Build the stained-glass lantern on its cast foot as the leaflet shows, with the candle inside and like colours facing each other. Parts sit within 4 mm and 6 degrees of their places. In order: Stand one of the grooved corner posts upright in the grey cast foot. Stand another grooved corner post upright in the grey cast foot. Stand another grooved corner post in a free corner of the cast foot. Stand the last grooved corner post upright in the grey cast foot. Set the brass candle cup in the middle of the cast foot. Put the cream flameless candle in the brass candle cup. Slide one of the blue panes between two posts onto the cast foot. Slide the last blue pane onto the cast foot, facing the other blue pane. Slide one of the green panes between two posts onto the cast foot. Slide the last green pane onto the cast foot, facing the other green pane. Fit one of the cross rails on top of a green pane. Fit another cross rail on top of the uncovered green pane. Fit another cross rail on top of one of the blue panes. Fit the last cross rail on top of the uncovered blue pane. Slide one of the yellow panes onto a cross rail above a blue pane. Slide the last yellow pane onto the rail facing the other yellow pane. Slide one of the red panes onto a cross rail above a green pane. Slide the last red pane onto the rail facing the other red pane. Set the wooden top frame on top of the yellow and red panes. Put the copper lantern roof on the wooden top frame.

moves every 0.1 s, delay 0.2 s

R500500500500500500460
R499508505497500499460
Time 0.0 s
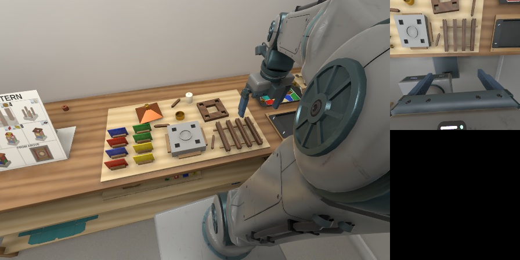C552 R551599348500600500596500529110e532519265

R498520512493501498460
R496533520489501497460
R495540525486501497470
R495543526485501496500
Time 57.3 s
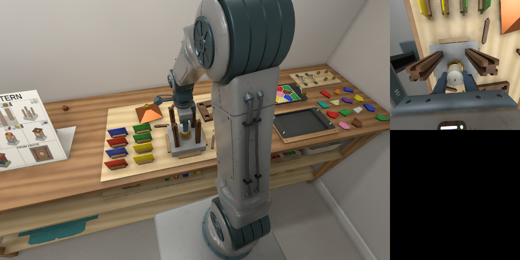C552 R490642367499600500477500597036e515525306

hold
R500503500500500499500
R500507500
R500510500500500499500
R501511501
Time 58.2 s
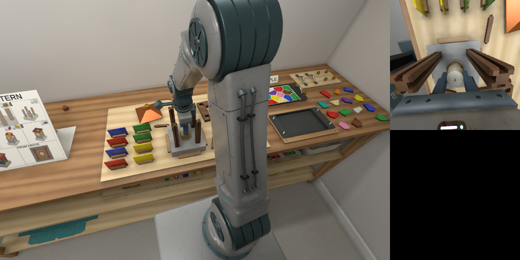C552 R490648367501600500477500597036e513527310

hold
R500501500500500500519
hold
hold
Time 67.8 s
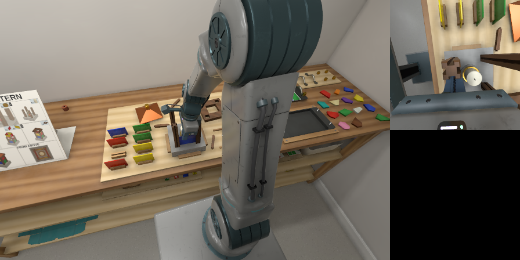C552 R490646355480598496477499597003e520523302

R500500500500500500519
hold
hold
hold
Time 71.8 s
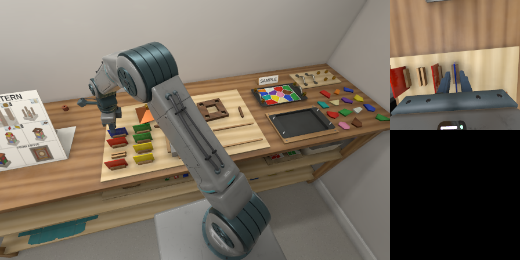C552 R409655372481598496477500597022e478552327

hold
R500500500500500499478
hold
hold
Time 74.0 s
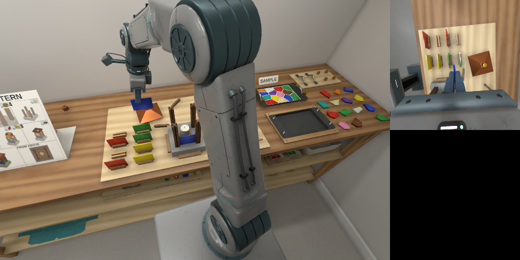C552 R455609375477597495477500597003e512526307

R555479503500500501500
R553489503
R548500503499500501500
R531514502
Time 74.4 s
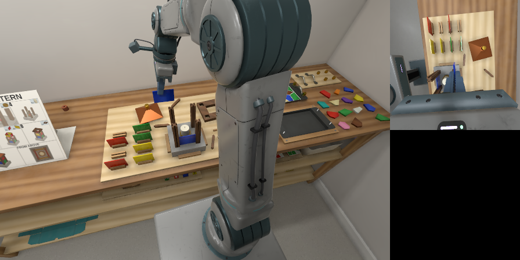C552 R474602376476597495477499597003e520522300

R515522501500500500500
R503518500
hold
R500500500
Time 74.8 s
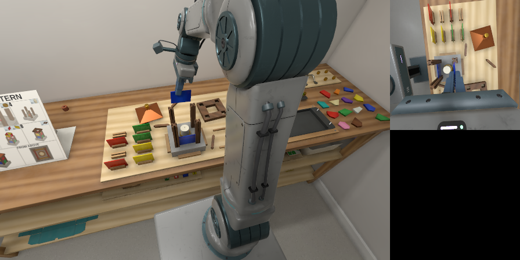C552 R485608377475597494477500597003e521522300

hold
hold
R500502500
R500504500
R500506501
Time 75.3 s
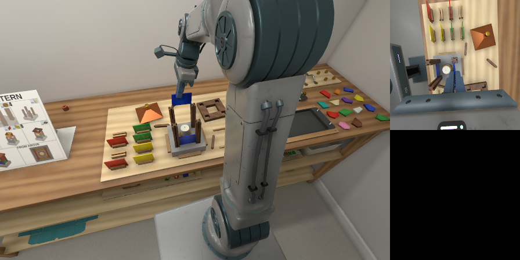C552 R485609377475597494477500597003e521522301

R501505501
R501504500
R502502500
R500503500500500497500
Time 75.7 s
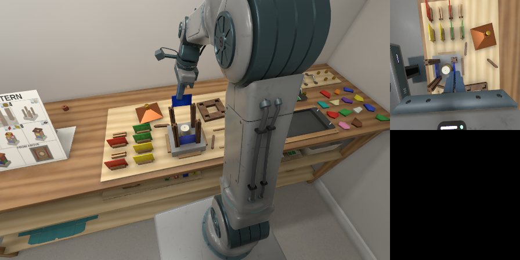C552 R485611377475597494477500597003e521523301

R498506500501500494500
R497513499
R498520499501500498500
R501530500
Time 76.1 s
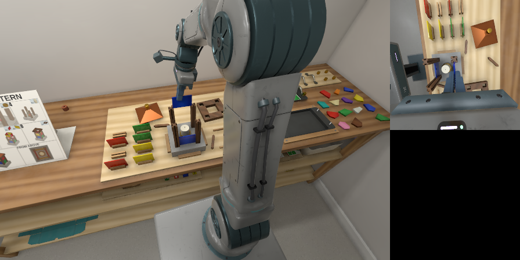C552 R485614377480598495477500597003e520523302

R500537500
R500542500
R500542500
R501541500e491509520
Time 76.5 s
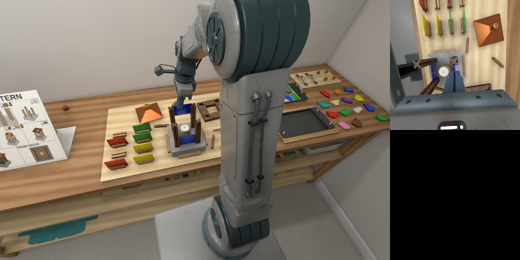C552 R485630377481598496477500597003e519525308

R500539500
R499531499
R500522500
R500511500
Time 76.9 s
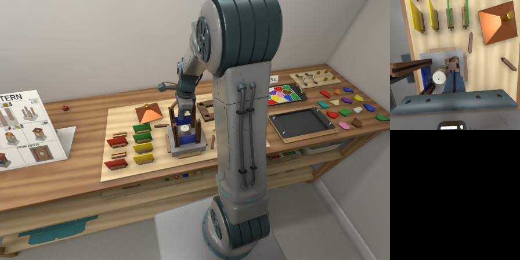C552 R485643377481598496477500597003e516529316

hold
hold
hold
R500500500500500500519
hold
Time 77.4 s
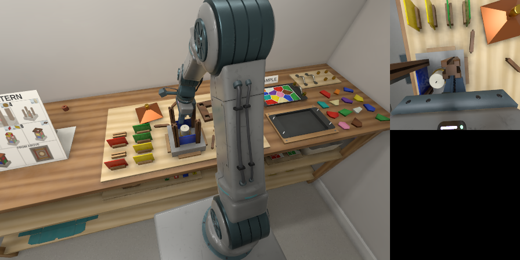C552 R485646377481598496477500597003e515530317

hold
R500500500
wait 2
R500482500
R500463500
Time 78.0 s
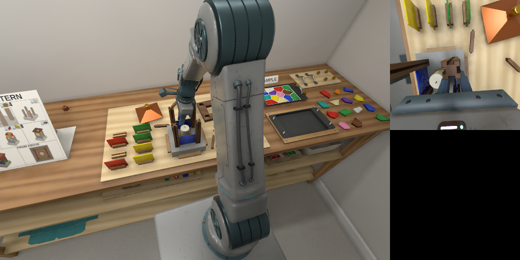C552 R485646377481598496477500597022e515530317

R500447500
R499443499
R495441499
R488447497
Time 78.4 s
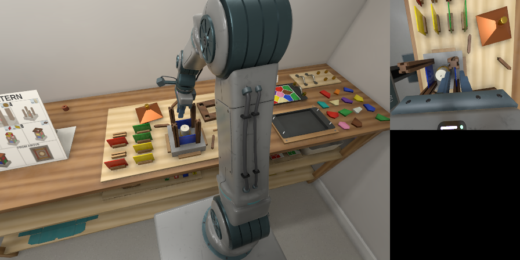C552 R485628377481598496477499597022e518525308

R472475493
R457506490
R448527487
R448531487
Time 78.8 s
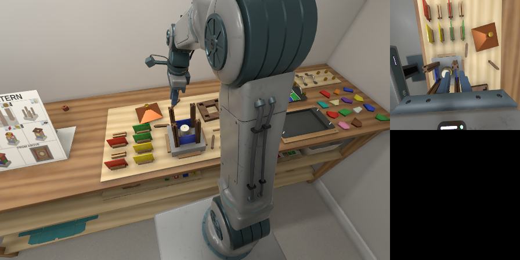C552 R472618374481598496477500597022e517523303

R449532486
R450533487
R450533487
R453533488
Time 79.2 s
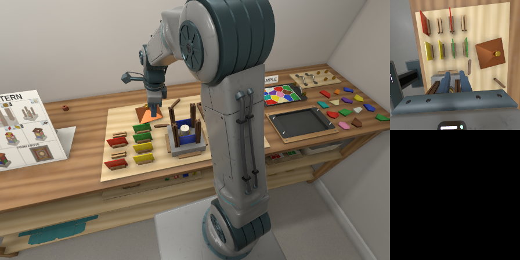C552 R454629369481598495477500597022e508527309

R464535491
R477535494
R491523497
R498509499
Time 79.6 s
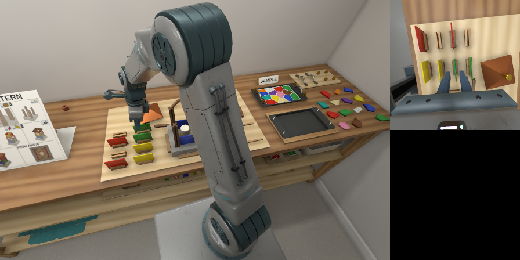C552 R439643365481598495477500597022e499533316

hold
hold
hold
R501509500
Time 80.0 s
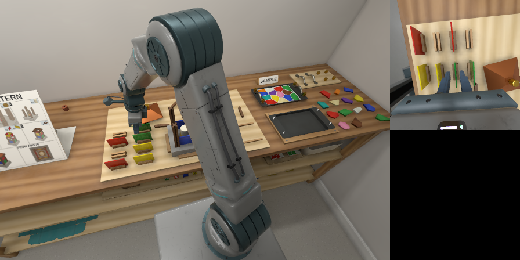C552 R439645365481598495477500597022e497534317

R501519500e491507506
R501525500500500499500
R500522500
R501515500
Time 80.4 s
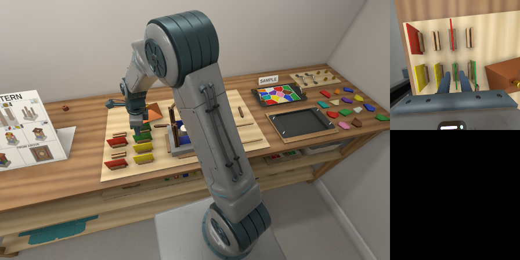C552 R439653365481598495477500597022e495536319

R501508500
hold
hold
R500500500500500500478
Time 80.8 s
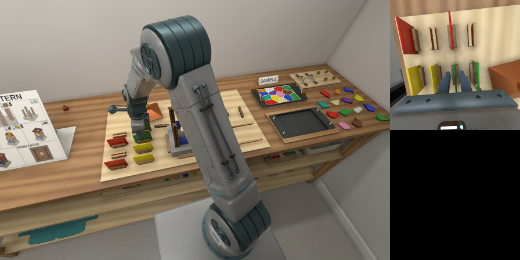C552 R439656365481598496477500597022e493538321

hold
hold
hold
hold
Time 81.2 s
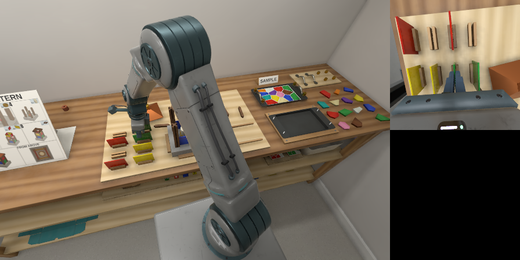C552 R439656365481598496477500597003e493538321

hold
R501483500
R503466500500502500500
R510453501500507501500
R517454502500513501500
R523461503500517501500
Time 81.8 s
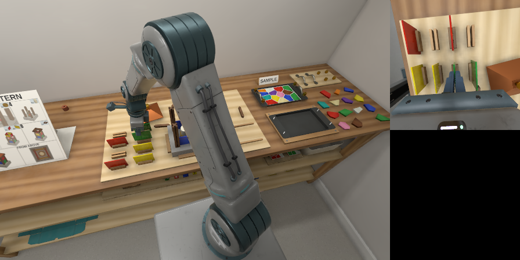C552 R440647365481598496479500598003e498533315

R525469503500519500500
R526474503500519500500
R526475503501519500500
R527474503501520501500
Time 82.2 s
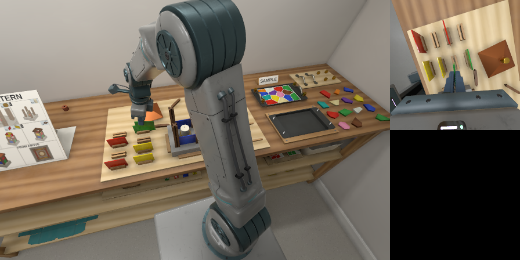C552 R449632366480598501502500600003e506527306

R527474503500520501500
R527475504500520501500
R527475504500519500500
R527475503501519500500
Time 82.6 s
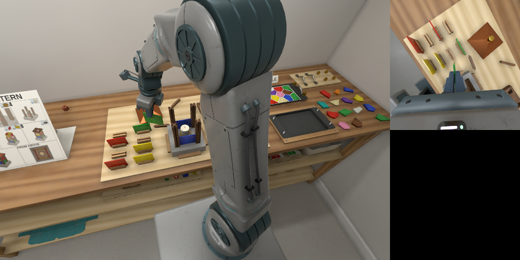C552 R459622367479598507529499596003e513522297

R527474503501520500500
R527475503500520501500
R527475503500520501500
R527475503500519501500
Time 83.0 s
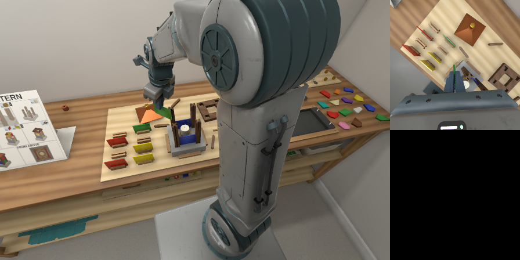C552 R470612369482597513554499584003e520520289

R527474503501519500500
R527474503501519500500
R527475503500520500500
R528476503500520501500
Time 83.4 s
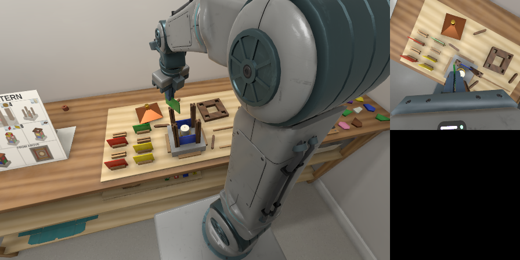C552 R481602370485597518575499567003e525519282

R528478503500520501500
R527486503501520501500
R526497503500519500500
R522520502500516500500
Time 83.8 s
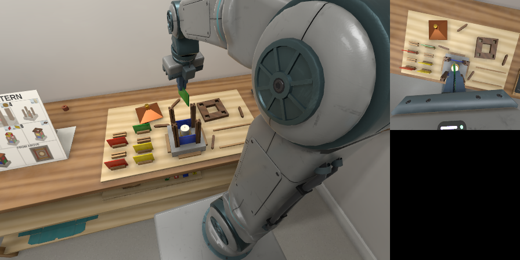C552 R492593371489597522590500543003e529519277

R517537502500512500500
R509543500
R504535500500502500500
R501520500
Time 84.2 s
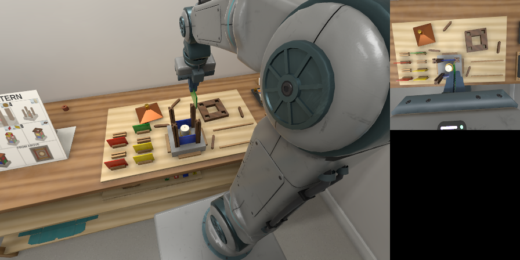C552 R500602372494597524597501524003e528519278

hold
hold
hold
R500502500
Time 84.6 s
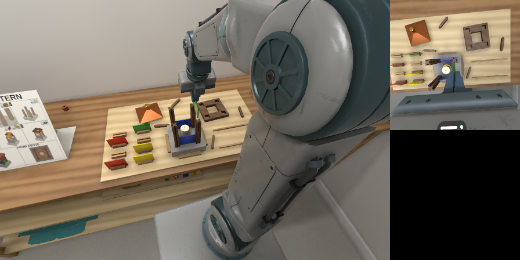C552 R501609372494597524597501523003e527519280

R500504499501501500500
R500506499
R500505499
R500504499
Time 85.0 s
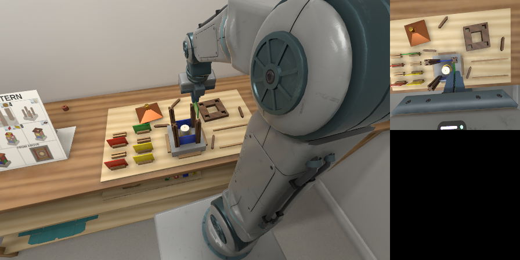C552 R501610372494597525597500523003e527519280

R501502499499500500500
R500503500496500499500
R500506502494500499500
R499513503495500499500
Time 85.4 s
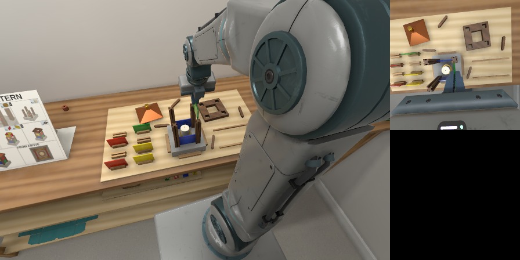C552 R501611372494597523597500523003e527519281

R500520501
R500529500
R500537500
R500542500
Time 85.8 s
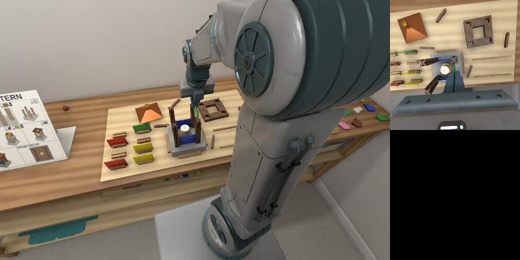C552 R501621372495598519597501522003e524519287

R500543500
R500541500
R500539500
R500531500
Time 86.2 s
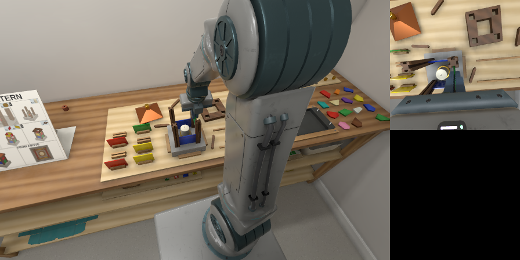C552 R501638372495598519597500522003e519522297

R500522500
R500511500
hold
hold
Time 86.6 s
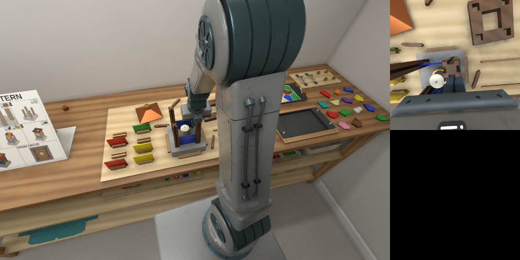C552 R501646373495598519597500522003e516524303

R500500500500500500519
hold
hold
hold
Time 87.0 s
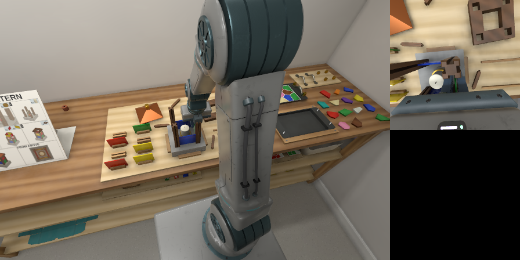C552 R501646373495598519597500522022e516524303

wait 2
R500482500
R500463500
R499447500500499500500
R497443500500497500500
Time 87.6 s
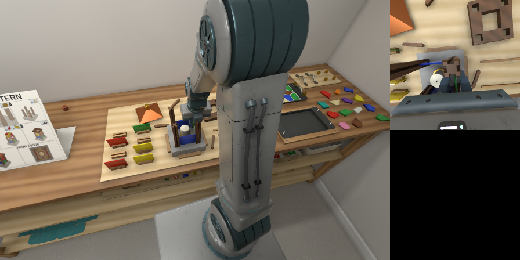C552 R500639372495598519597500523022e518522298

R489444502500492500500
R482450502500487500500
R475467503499483500500
R471484504499481500500
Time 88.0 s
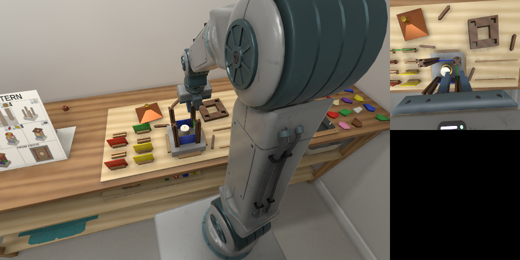C552 R497617373493598519595501532022e523519287

R469498504500479500500
R469505503500479500500
R469508503500479500500
R469509503500479500500
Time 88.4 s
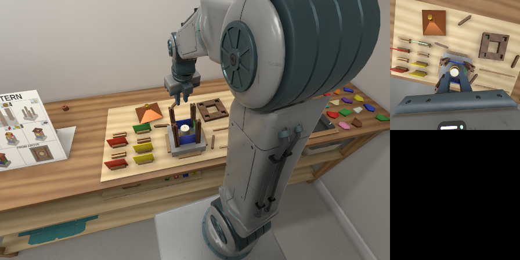C552 R485614374489598516582500557022e521520290

R469509503500479500500
R470509503500479500500
R470509503500479500500
R470509503500479501500
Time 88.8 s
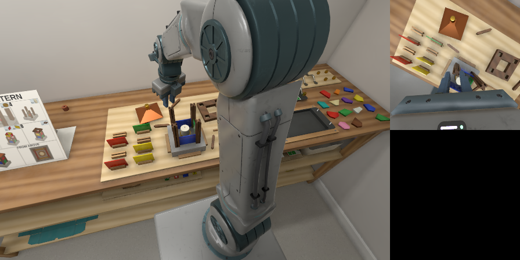C552 R471618375485598511559500581022e516522297

R470508502500480501500
R471508503500480500500
R470508503500479500500e484508516
R470509503500479500500
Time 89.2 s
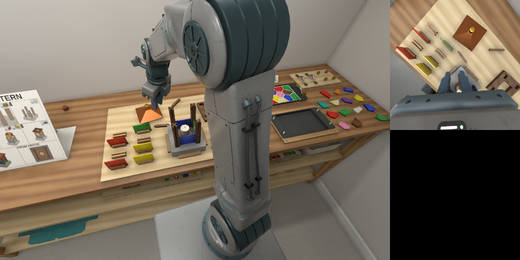C552 R459621376482598506534500594022e511525304

R470509502500479501500
R471508503500479501500
R471509503500479501500
R471513503501480500500
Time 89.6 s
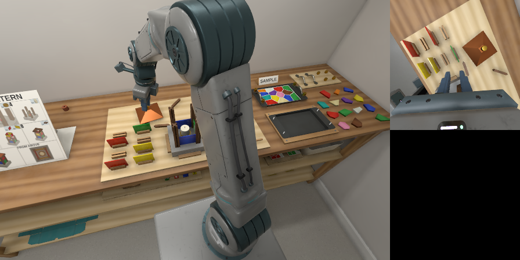C552 R448624377480598501508501600022e505529311

R473527502501481500500
R476539502500483500500
R485545502500489500500
R492542501500495500500
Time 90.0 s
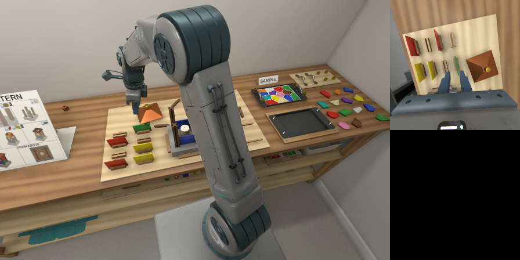C552 R437634378481598496482500598022e498536320

R498526499
hold
hold
R501499500
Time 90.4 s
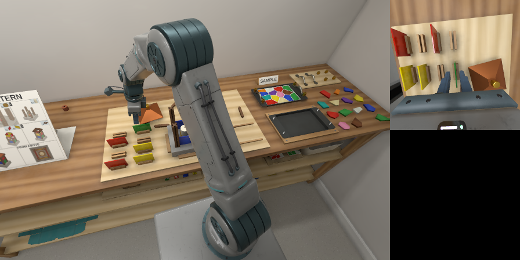C552 R435646378481598495477500597022e495540325

hold
hold
R500510500
R501519501500499500500
R501525501
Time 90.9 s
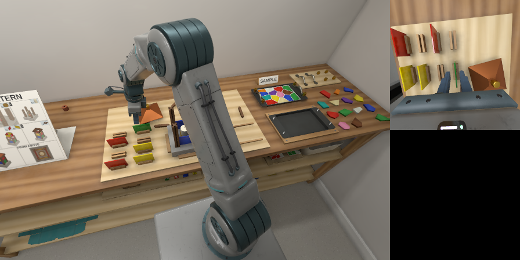C552 R435646378481598496478500597022e495540326

R500522501
R500515499
R500508499
hold
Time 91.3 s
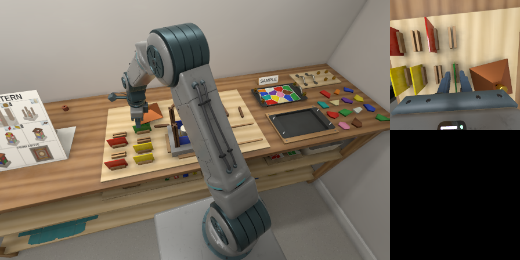C552 R436655378481598495477500597022e493544329

hold
R500500500500500500478
hold
hold
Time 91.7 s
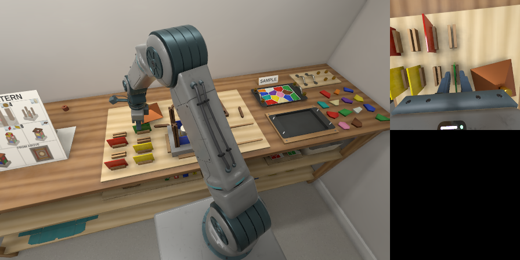C552 R436656378481598495477500597022e493544329

hold
hold
hold
R501483500500501500500
R502466499500503500500
